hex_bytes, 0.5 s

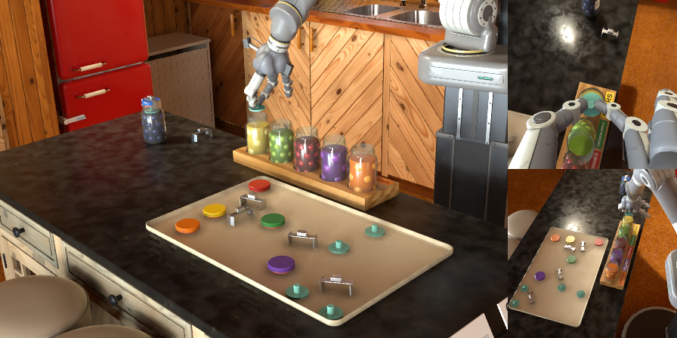R -17 628 2040, -34 91 25, 59 0 81, 10, tips 0 -20 176, 30 114 166, 0 13 178, -30 114 166. Base. Camera 816, -2 38 92, 100 5 0

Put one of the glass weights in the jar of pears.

7A47F28DA800800800FFF800800800800800800800800800800800800800800800
